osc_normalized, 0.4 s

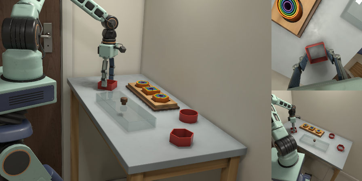R 528 157 39, 0 0 -100, -88 -48 0, 71. Base. Camera -462 -1088 522, 65 69 -31, 74 -67 6

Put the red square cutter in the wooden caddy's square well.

[0.070, -0.188, 0.257, -0.002, 0.000, 0.152, 0.00, 0.000, 0.000, 0.000]
